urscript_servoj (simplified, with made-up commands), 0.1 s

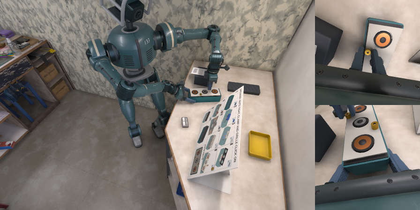R joints 82 -12 -121 97 1 -42 -80, 330 267 17, 35 80 -49, 91 -41 0, 80. L joints 40 84 -43 122 84 -90 -83, 347 376 74, 0 0 -100, 88 -48 0, 19. Torso joints 340. Base. Camera 987 -227 830, -63 23 -74, 40 91 -6
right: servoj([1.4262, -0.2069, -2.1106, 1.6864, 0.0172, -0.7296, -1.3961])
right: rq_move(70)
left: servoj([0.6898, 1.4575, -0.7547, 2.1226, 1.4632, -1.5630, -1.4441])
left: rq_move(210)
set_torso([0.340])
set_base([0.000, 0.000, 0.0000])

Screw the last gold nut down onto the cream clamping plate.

right: servoj([1.4224, -0.2054, -2.1103, 1.6870, 0.0088, -0.7318, -1.3943])
right: rq_move(93)
left: servoj([0.7577, 1.4639, -0.8278, 2.1223, 1.4682, -1.5538, -0.9279])
